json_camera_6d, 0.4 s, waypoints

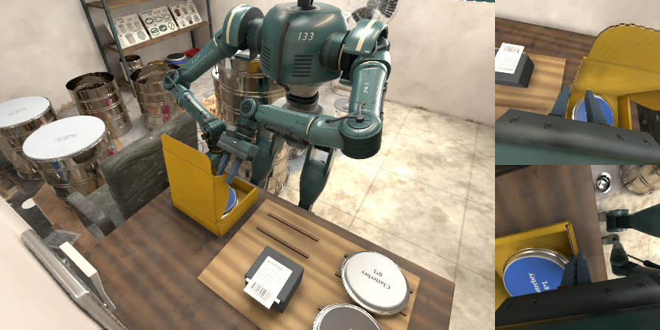R -103 30 1048, 3 73 68, 60 -56 57, 2. L -67 35 781, -40 91 12, -76 -40 51, 29. Base. Camera 763, -3 -75 -66
{"right": {"position": [-0.103, 0.030, 1.048], "rotation": [-0.799, -0.390, 0.457, 0.600, -0.561, 0.571], "gripper": 0.002}, "left": {"position": [-0.067, 0.035, 0.781], "rotation": [-0.511, -0.113, -0.852, -0.760, -0.403, 0.510], "gripper": 0.029}, "base": [0.000, 0.000, 0.000]}

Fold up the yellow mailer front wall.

{"right": {"position": [-0.101, 0.030, 1.047], "rotation": [-0.812, -0.375, 0.447, 0.582, -0.571, 0.579], "gripper": 0.000}, "left": {"position": [-0.077, 0.032, 0.784], "rotation": [-0.509, -0.110, -0.854, -0.763, -0.402, 0.506], "gripper": 0.029}, "base": [0.000, 0.000, 0.000]}
